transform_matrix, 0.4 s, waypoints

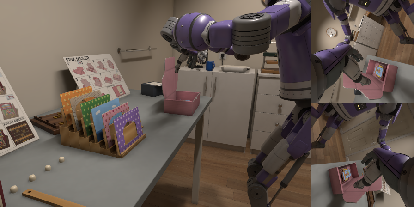R 437 -139 1033, 29 46 -84, -64 74 19, 70, tips 15 4 125, 21 89 125, 4 90 125, -12 90 121. L 422 175 1034, 33 -44 -84, 57 80 -20, 70, tips 15 -4 125, 21 -89 126, 4 -89 125, -12 -89 122. Base. Camera 169 1139 1146, 36 -89 -27, -93 -38 0
right matrix: -0.712 -0.642 0.285 0.437 -0.483 0.742 0.464 -0.139 -0.510 0.192 -0.839 1.033; gripper: 0.070; thumb: 0.015 0.004 0.125; index: 0.021 0.089 0.125; middle: 0.004 0.090 0.125; ring: -0.012 0.090 0.121
left matrix: -0.754 0.570 0.327 0.422 0.412 0.798 -0.439 0.175 -0.512 -0.196 -0.836 1.034; gripper: 0.070; thumb: 0.015 -0.004 0.125; index: 0.021 -0.089 0.126; middle: 0.004 -0.089 0.125; ring: -0.012 -0.089 0.122
base: 0.000 0.000 0.000

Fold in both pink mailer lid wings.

right matrix: -0.710 -0.642 0.288 0.491 -0.483 0.742 0.465 -0.122 -0.512 0.191 -0.837 0.982; middle: 0.004 0.089 0.125
left matrix: -0.751 0.570 0.333 0.478 0.413 0.799 -0.437 0.168 -0.515 -0.192 -0.836 0.982; index: 0.021 -0.088 0.126
